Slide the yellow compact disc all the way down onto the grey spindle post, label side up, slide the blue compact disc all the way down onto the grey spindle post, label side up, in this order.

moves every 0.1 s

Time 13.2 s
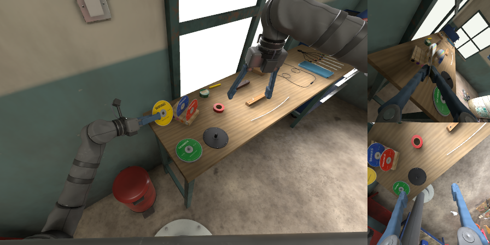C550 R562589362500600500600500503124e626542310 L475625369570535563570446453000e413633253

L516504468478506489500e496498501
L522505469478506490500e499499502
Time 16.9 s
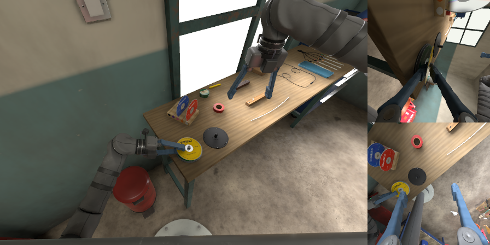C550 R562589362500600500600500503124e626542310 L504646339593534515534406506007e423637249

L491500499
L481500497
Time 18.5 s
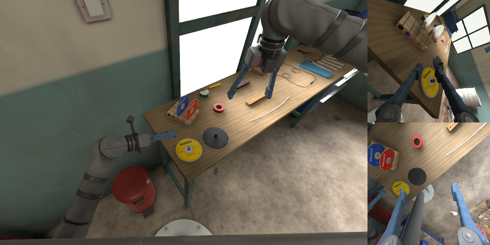C550 R562589362500600500600500503124e626542310 L490636353576539552562433460036e418636243

L498497528523494511500
L498498528523494511500
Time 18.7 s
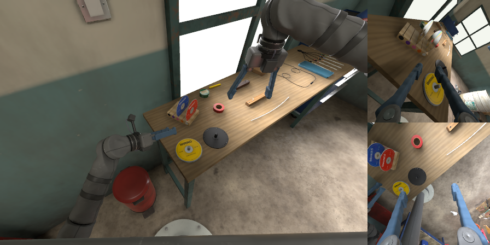C550 R562589362500600500600500503124e626542310 L490636358572537559568442454036e420637243

L498498528523494511500
L499498528523494511500
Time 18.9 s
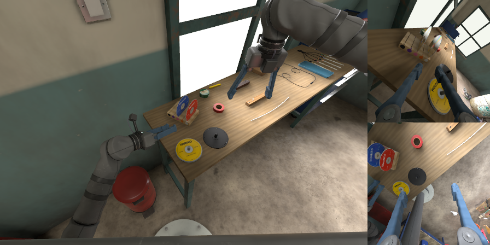C550 R562589362500600500600500504124e626542310 L489635362568533566572452450036e423638243

L500498527523494511500
L500498527523494511500
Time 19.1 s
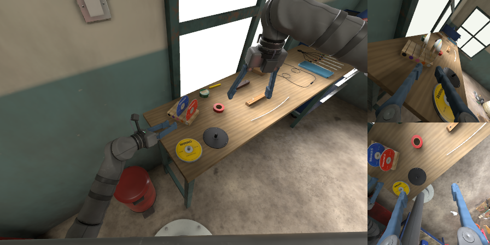C550 R562589362500600500600500503124e626542310 L489635367564529572576463447036e425638243

L501498527523494511500
L502498527523494510500
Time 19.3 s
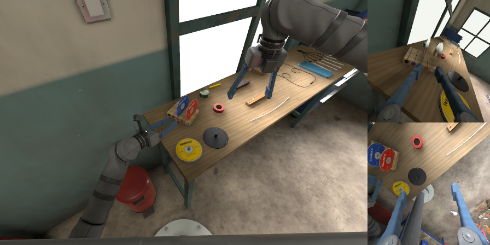C550 R562589362500600500600500504124e626542310 L489635370561525576579472446036e427638243

L504498525523494510500
L504499523521495510500
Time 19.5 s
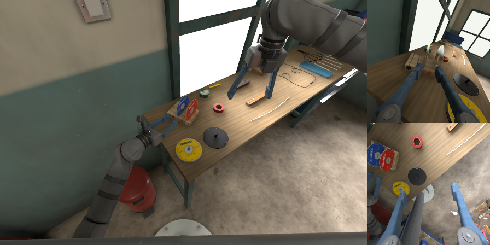C550 R562589362500600500600500504124e626542310 L490635375556517581583486445036e429639244

L504499518517495508500
L504500514513497506500
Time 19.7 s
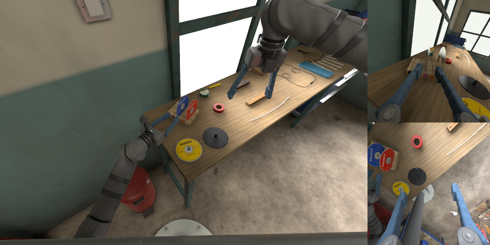C550 R562589362500600500600500504124e626542310 L490634378554512584584495446036e429639245

hold
L501500504504499502500
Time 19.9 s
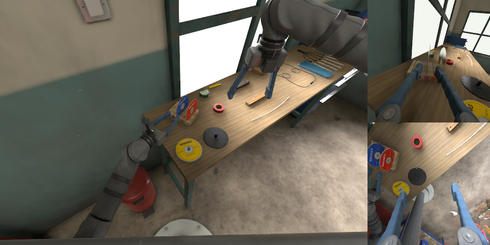C550 R562589362500600500600500504124e626542310 L491634379553509584585499447036e429639246

hold
hold
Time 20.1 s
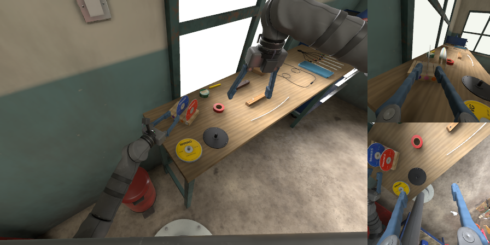C550 R562589362500600500600500504124e626542310 L491634380553509585585500447036e429639246

hold
L505501507
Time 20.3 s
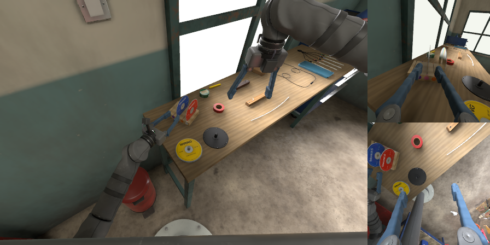C550 R562589362500600500600500504124e626542310 L491634380552509585585500447036e430639246

L510502514
L515502523
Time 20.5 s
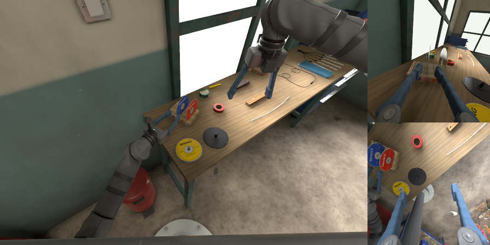C550 R562589362500600500600500503124e626542311 L493635382552509585585500447036e431639248

L517503527
L517503527
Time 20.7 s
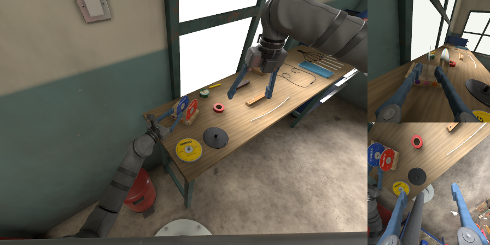C550 R562589362500600500600500503124e626542310 L495635386553509585585500447036e433638252

L515503523
L510502515
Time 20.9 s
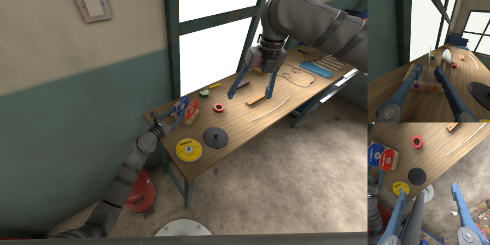C550 R562589362500600500600500504124e626542310 L497636390553509585585500447036e435638256

hold
hold
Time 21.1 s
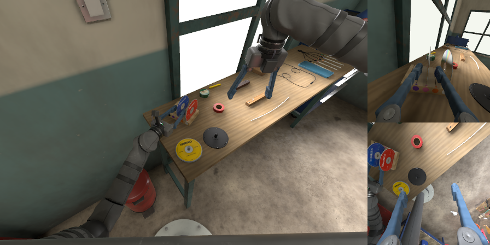C550 R562589362500600500600500504124e626542310 L498636391553509585585500447036e436638258

L500500501500500500464
hold
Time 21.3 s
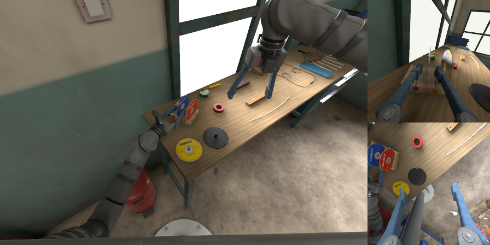C550 R562589362500600500600500504124e626542310 L498636391552509585585500447036e436638258

hold
hold
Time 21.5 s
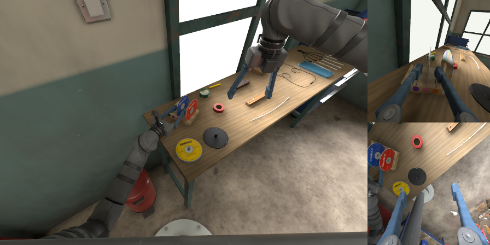C550 R562589362500600500600500504124e626542310 L498636391553509585585500447029e436638258

hold
hold
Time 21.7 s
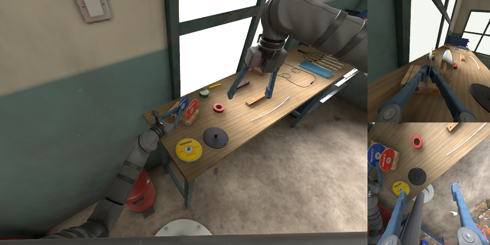C550 R562589362500600500600500503124e626542310 L498636391553509585585500447000e436638258

hold
hold
L499491497
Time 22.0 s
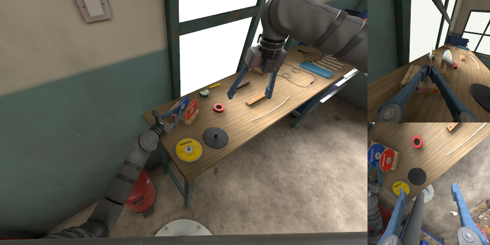C550 R562589362500600500600500503124e626542310 L498636391553509585585500447000e436638258

L496481494
L493472489498501499500
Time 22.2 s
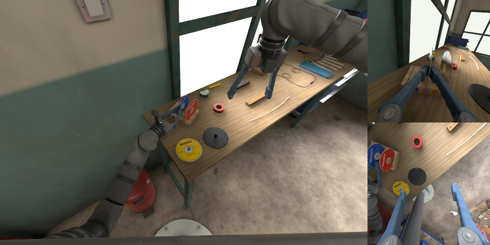C550 R562589362500600500600500503124e626542310 L498634391553509585585500447000e437638257

L490470484494502498500
L487476479489503495500
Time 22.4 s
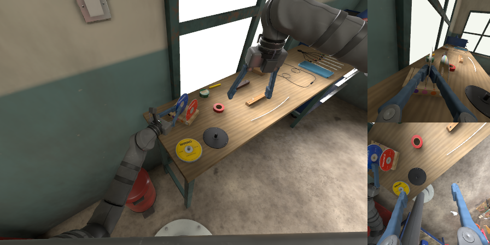C550 R562589362500600500600500503124e626542310 L497629389553510584585498447000e437638256

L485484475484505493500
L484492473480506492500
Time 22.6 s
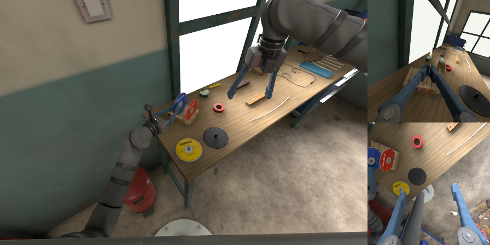C550 R562589362500600500600500503124e626542310 L494626385555514582583491445000e436638254

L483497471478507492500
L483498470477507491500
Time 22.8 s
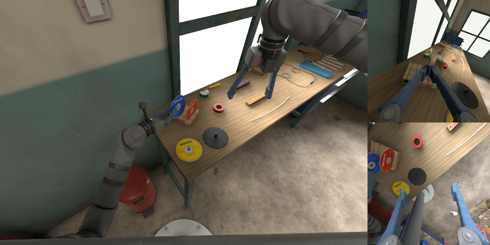C550 R562589362500600500600500503124e626542310 L493625382558519579581484444000e433638253

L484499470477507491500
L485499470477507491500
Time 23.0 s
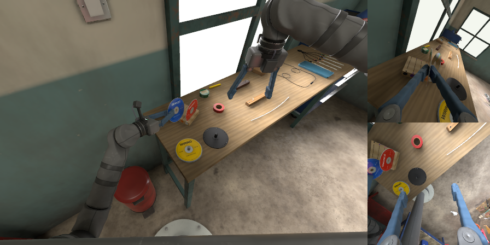C550 R562589362500600500600500503124e626542310 L489625376563527573578470444000e428638253

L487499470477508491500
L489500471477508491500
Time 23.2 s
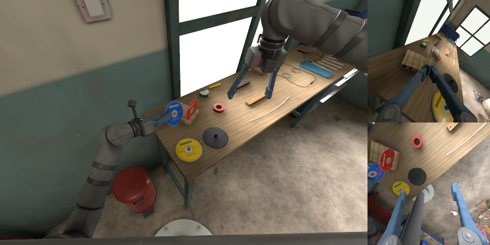C550 R562589362500600500600500503124e626542310 L487625371567532567574459446000e424637253

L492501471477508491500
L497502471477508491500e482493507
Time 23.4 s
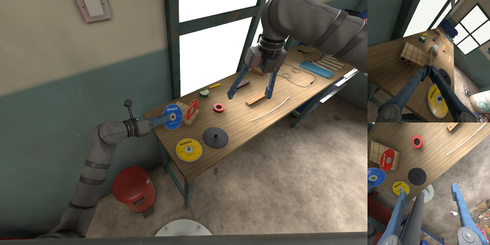C550 R562589362500600500600500503124e626542310 L486625366571537560569449449000e419635254

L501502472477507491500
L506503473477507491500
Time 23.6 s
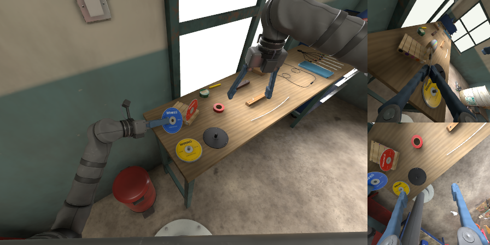C550 R562589362500600500600500503124e626542310 L486625362575540552564440453000e417634254

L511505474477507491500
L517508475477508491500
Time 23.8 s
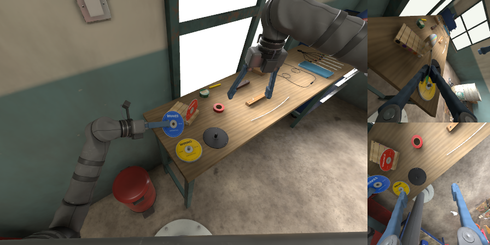C550 R562589362500600500600500503124e626542310 L487626358579542545559431459000e416634255

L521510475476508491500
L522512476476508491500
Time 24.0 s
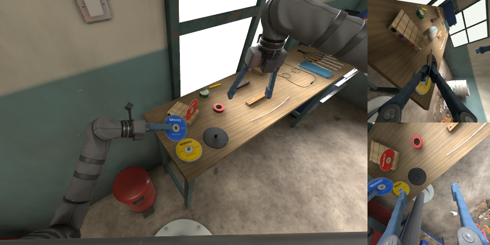C550 R562589362500600500600500504124e626542310 L490627354583543536554423466000e416634257

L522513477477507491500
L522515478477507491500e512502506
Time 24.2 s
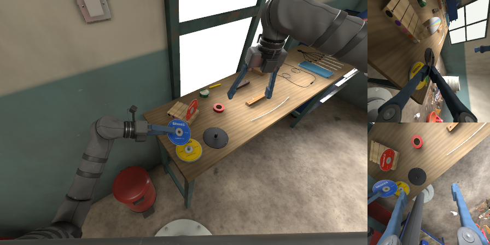C550 R562589362500600500600500504124e626542310 L494629350587542527549417474000e416633258

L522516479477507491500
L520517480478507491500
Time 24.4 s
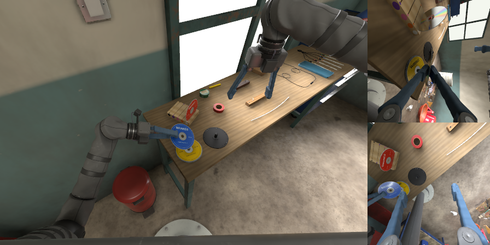C550 R562589362500600500600500504124e626542310 L497632347590540519543412483000e419634259

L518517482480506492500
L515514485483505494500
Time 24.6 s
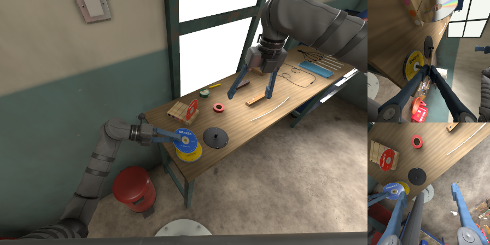C550 R562589362500600500600500504124e626542310 L499634345592538512540409490000e420634259

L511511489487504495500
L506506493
